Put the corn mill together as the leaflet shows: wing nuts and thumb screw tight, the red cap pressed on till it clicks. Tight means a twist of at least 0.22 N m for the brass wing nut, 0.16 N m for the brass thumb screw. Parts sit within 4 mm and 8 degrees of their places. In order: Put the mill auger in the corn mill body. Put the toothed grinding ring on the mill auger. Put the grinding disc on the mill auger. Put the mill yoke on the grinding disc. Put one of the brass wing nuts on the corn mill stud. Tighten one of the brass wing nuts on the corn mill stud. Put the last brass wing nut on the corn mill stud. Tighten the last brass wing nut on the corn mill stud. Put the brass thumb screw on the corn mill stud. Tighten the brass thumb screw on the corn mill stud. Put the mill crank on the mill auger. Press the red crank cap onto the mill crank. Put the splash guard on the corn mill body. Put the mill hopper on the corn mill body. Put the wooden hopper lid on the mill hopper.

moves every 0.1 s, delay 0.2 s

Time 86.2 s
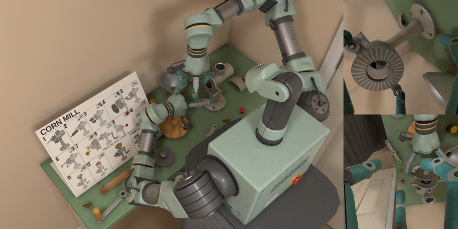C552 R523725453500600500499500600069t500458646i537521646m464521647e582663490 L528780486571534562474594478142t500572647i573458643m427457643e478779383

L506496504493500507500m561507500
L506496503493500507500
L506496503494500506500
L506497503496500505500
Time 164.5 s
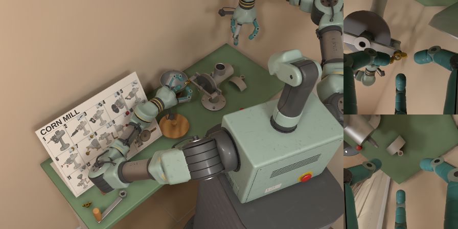C552 R575742537500600500551500586069t500458646i537521646m464521647e632681496 L516770496566507575451579536038t500529633i522487632m478487633e451761387

L506498503t500497499i497502498m503502498
L511498508t500500501i501499501m498499501
L514499511
L514499511499500500500m497498502
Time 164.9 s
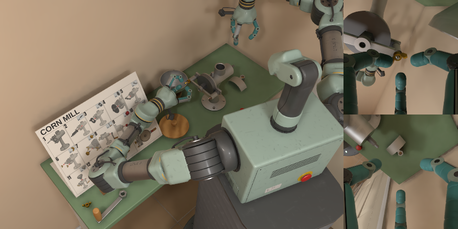C552 R575742537500600500551500586069t500458646i537521646m464521647e632681496 L517770497566507575451579536029t500525631i518489630m482490630e452760388

L510499507
hold
L501499499500500500500
Li501500501
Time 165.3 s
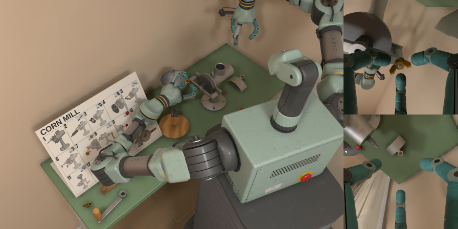C552 R575743537500600500551500586069t500458646i537521646m464521647e632681496 L522770500566507575451580535034t500526633i521488632m478487633e452760393

L501499499
Lt500495500i497502501m504502500
L501498500501500501500i496502501
L501498500502500502500t500495500i496502500m505503500
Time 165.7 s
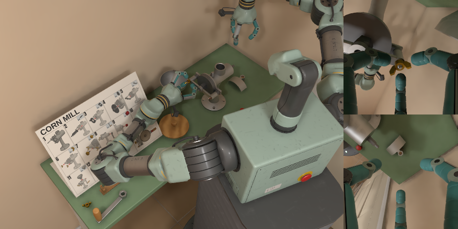C552 R575742537500600500551500586069t500458646i537521646m464521647e632681496 L522770500566507575451580535034t500526633i521488632m478487633e452760393

L501498500503500503500t500501500i496502500m505503500e505506501
L502498499503500503500i496503500m505503500
L502498499503500503500i496502500m505503499
L501499499503500503500i496502500m505503500
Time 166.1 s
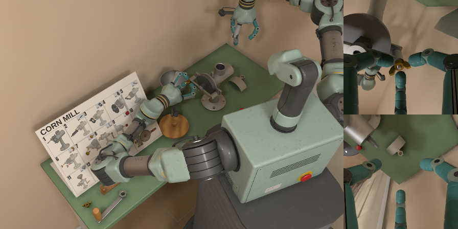C552 R575742537500600500551500586069t500458646i537521646m464521647e632680496 L521770500566507575449578537024t500523633i517490632m484491633e453761392

L501499499503501503500i496502500m504503500
L501499499505501506500i498501500m499500500
L501499499513502516500t500492496i492505494m509505493
L501499500523502527500t500485491i484510486m517510485
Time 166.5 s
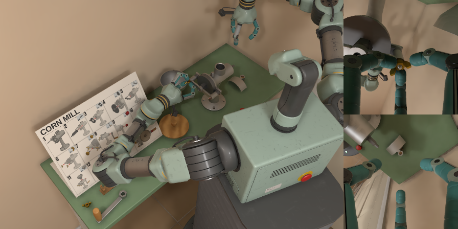C552 R575742537500600500551500586069t500458646i537521646m464521647e633680496 L522770500566507575447574540019t500524633i513492633m488493634e454762392

L501499499531503535500t500485491i483510485m519510484
L500499499534503538500t500487493i485510487m517509487
L501499499534504539500t500488493
L501499499533504539500
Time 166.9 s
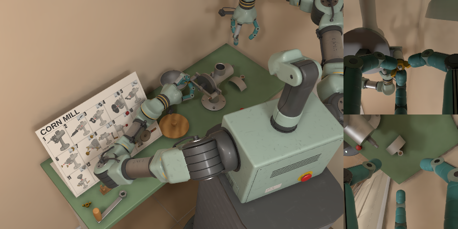C552 R575743537500600500551500586069t500458646i537521646m464521647e632681496 L522770500566507575430540559016t500521632i511492632m488494632e456765391

L501499499533503539500t500486491i483511484m519510484
L501500499534503539500t500484490i481512482m521511482
L501500499534503539500t500483489i480513480m524511479
L501500499533503538500
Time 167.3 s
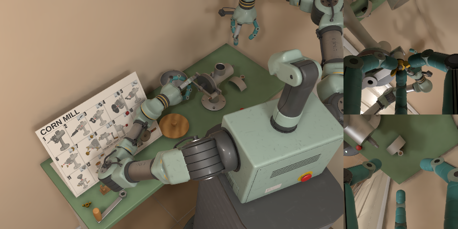C552 R575742537500600500551500586069t500458646i537521646m464521647e632680496 L522770500566507574428478566016t500521632i511492632m487494632e458768390

L499500500530503535500m523508480
L497500501526502530500t500489492m522506481
L497499501520502523500m523504481
L498499500514501516500t500490493m524503481
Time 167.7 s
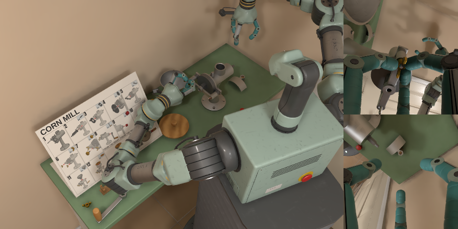C552 R575742537500600500551500586069t500458646i537521646m464521647e632681496 L522770500567507574453427550011t500515629i509492631m487501631e460770390

L498499500508500509500m525503481
hold
hold
Li483516481m526502480
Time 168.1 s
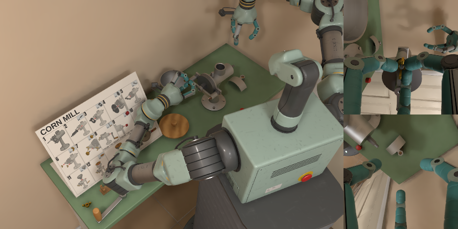C552 R575743537500600500551500586069t500458646i537521646m464521647e632681496 L522770500567507574469412537011t500514629i508491631m486502631e461771390

hold
L498498500502500502500
L498498500509501510500m526501480
L498498500517501520500
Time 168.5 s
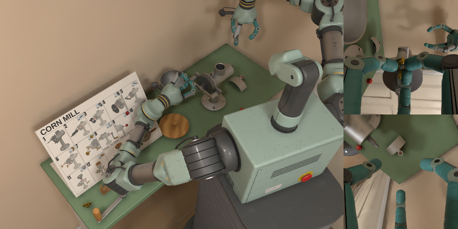C552 R575742537500600500551500586069t500458646i537521646m464521647e632681496 L522770500567507574469412536011t500514629i508491631m486502631e461771390

L498498500523502526500
L499498500526502529500i484517480m527500480
L499499500526502529500
L499499500526502530500
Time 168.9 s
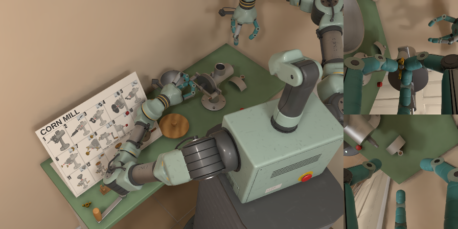C552 R575742537500600500551500586069t500458646i537521646m464521647e632681496 L522770500567507574491402518011t500514629i508490631m486502631e462772389

L499499500526503530500t500491494i485519480m527498480
L499499500525503528500
L498499500518502519500
Li485521479m527495480
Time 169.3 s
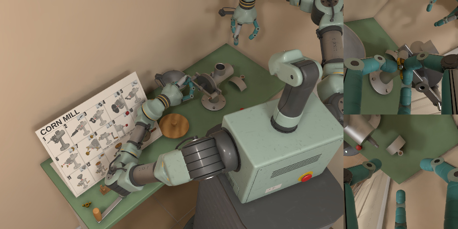C552 R575742537500600500551500586069t500458646i537521646m464521647e632681496 L522770500566508574527405486011t500514629i507489631m487504630e462773389

hold
hold
Li485522478m527494481
L499498499501500502500
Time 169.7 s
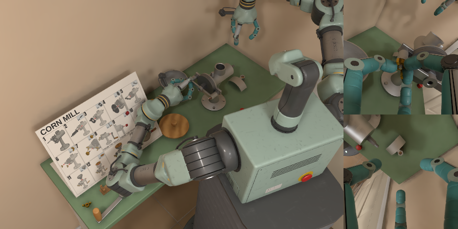C552 R575742537500600500551500586069t500458646i537521646m464521647e632681496 L522770500566507575538411475011t500514629i507489631m488505630e463773389

L499498499508501510500
L499498500516502518500i486523478m527492481
L498498500522503525500
L498498499522502525500
L499498499516502518500t500491495i487524478m527491481
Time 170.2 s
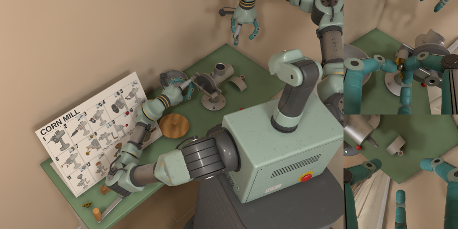C552 R575743537500600500551500586069t500458646i537521646m464521647e632681496 L522770500566507575548420465011t500514629i507489631m488505630e463773389

hold
L498498500503501503500m526489483
Li487525477
hold
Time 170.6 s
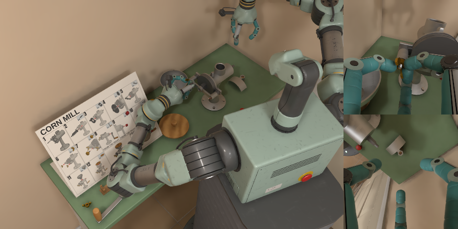C552 R575743537500600500551500586069t500458646i537521646m464521647e632681496 L522770500566507575561437452011t500514629i508489631m490506629e464774389

L500499499500500500500
Li487526476m525487483
hold
L500498499
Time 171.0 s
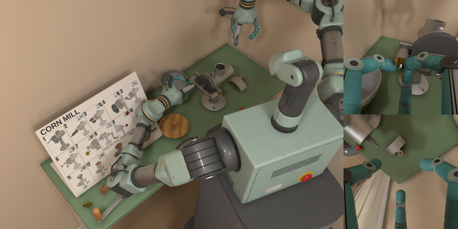C552 R575742537500600500551500586069t500458646i537521646m464521647e632681496 L522770500565506575561437452011t500514629i509489631m490506629e464774388

Lt500492496i485523478m522491486
L499498499498501499500t500497498i493511492m510497495
L498497500495501496500t500501500i500500501m499500500
L498497500493500492500t500502500i502499500m498499500
L498497499492500491500t500503500i503498500m498498500
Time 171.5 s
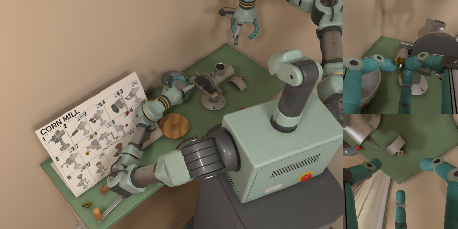C552 R575743537500600500551500586069t500458646i537521646m464521647e632681496 L522770500566507575560435453011t500515629i508489631m489506629e463774389

L493497492494500492500t500504500i504498500m498497500
L485496483496500496500t500507501i508498500m489490501
L481496476t500505502i508500501m490484502
L481496476t500503502m492484502
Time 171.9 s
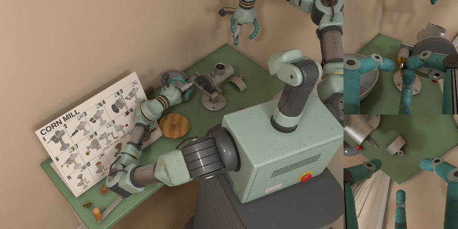C552 R575743538500600500551500586069t500458646i537521646m464521647e632681496 L520770498566507575553426459020t500520630i513487631m484503630e462773386

L488497483t500501502i504501501m499491502
Lm502497501
hold
hold
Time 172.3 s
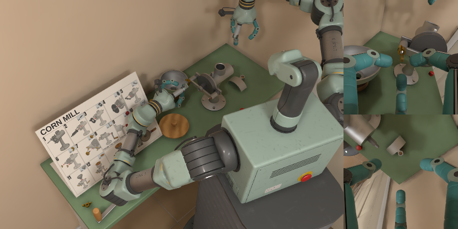C552 R575742537500600500551499586069t500458646i537521646m464521647e632680496 L514769492566507575554426460031t500523632i519488632m478488632e459772380

hold
R498496488500502500500 Lt500499500i499501500m501501500
R496492476500505500500 Lt500498499i498502499m502501499
R492488461500509500500 Lt500499500i500501500m501501500
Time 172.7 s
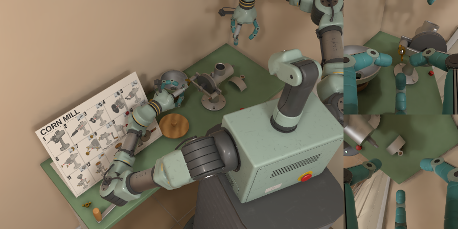C552 R575742537501600500552500586069t500458646i537521646m464521647e633680496 L514769492566507575554426460030t500523632i520488633m480488632e459772380

R490486451500512500500
R488484443500513500500 Lm500500501
R487483440500514500500
R487483439500514501500 L500499499
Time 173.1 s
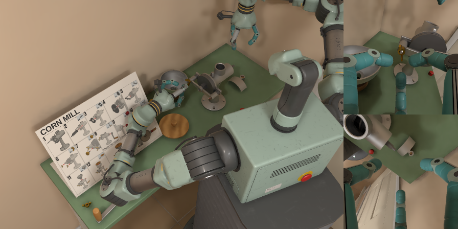C552 R571738521501600501562499578069t500458646i537521646m464521647e636677494 L514769492566507575553426459028t500522632i519489632m481489632e459772380

R487483439499514501500
R487483439499514501500
R486483439499514500500
R486483440499514500500
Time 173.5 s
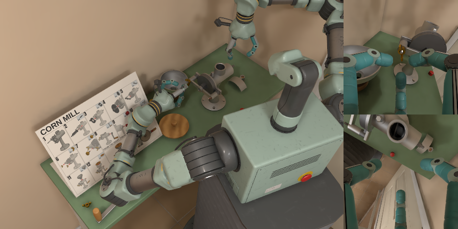C552 R566732500500600501575500567069t500458646i537521646m464521647e636673493 L514769492566507575553426460028t500522632i519489632m481489633e459772380

R487483442499514500500
R490486451499512500500
R493489461499509500500
R495492473499506500500
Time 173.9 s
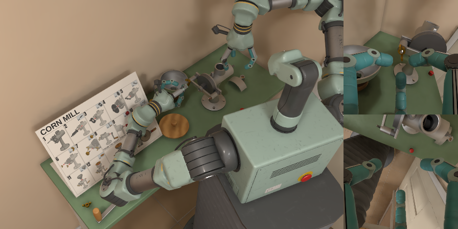C552 R561727480500600501585499553069t500458646i537521646m464521647e630669492 L514769492566507575553426460028t500522632i519489632m481489633e459772380

R497494482500504500500
hold
R501498496
hold
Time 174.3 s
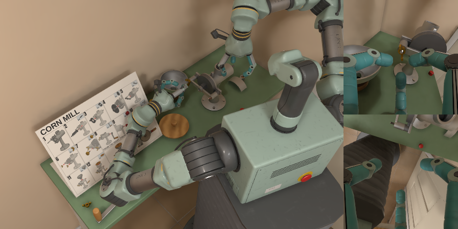C552 R559725472501600501588499548069t500458646i537521646m464521647e626667491 L514769492566507575553426460028t500522632i519489632m481489633e459772380

hold
hold
hold
R503499499
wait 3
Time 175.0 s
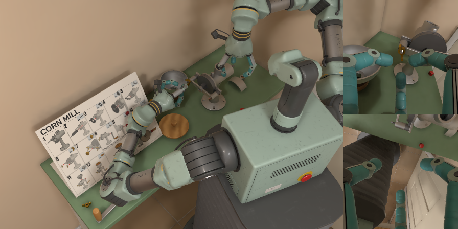C552 R559725472501600500588499548069t500458646i537521646m464521647e627667491 L514769492566507575553426460028t500522632i519489632m481489633e459772380

hold
B501495507
B503486521
B505475539
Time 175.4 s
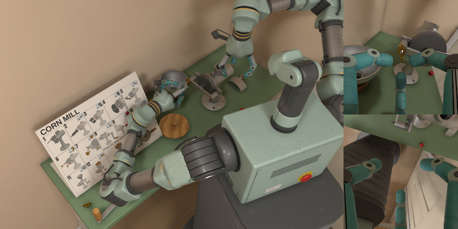C552 R559725472501600500588499548069t500458646i537521646m464521647e627667491 L514769492566507575554426460028t500522632i519489632m481489633e460772379

B507465554
B509457564
B510454569
B510455569
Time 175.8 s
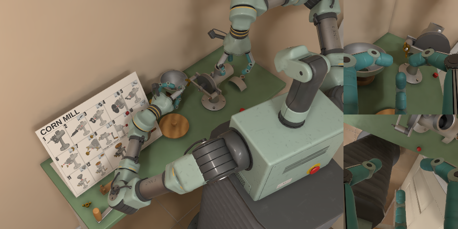C552 R558725476500600501580499560069t500458646i537521646m464521647e622667505 L510769489555507583559426468028t500522632i519489632m481489633e472772371

B509460563
R498499498500500500500 B508467551
B505477536
B502488518
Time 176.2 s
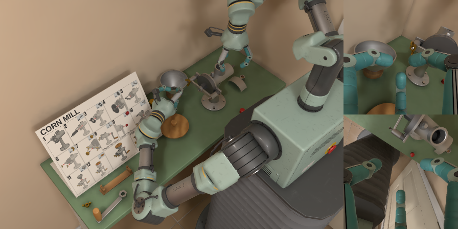C552 R556725482500600500568500573069t500458646i537521646m464521647e613667520 L506769486539507592564426479028t500522632i519489632m481489633e489772361

hold
hold
hold
hold
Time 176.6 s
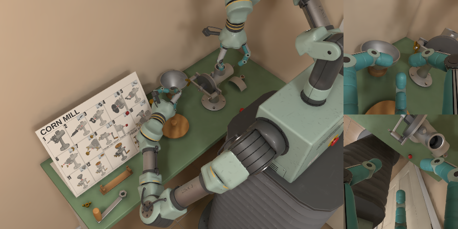C552 R555725482500600500566500576069t500458646i537521646m464521647e611667523 L505769484536507593564426481028t500522632i519489632m481489633e493772360

hold
hold
L502498500
hold
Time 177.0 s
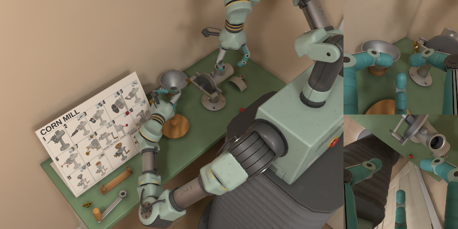C552 R554725482500600500566500575069t500458646i537521646m464521647e611667523 L505770485536507593564426481028t500522632i519489632m481489633e493772360

hold
hold
hold
L496496490495500498500
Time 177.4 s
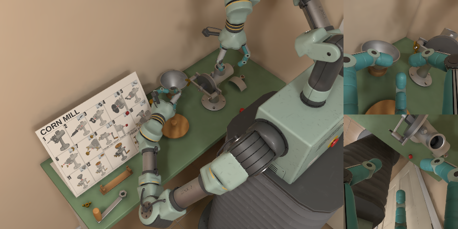C552 R554725482500600500566500575069t500458646i537521646m464521647e611667523 L505769484536507593564426481028t500522632i519489632m481489633e493772360

L490494477490499495500
L482490461482498492500
L478489451478496489500
L473487444474495488500
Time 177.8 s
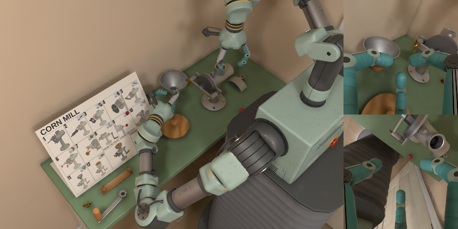C552 R554725482500600500566500575069t500458646i537521646m464521647e611667523 L502768478536515592560421489028t500522632i519489632m481489633e488764354

L473488441473494488500
L472487441473492488500
L473487442473491488500
L472487442473489489500
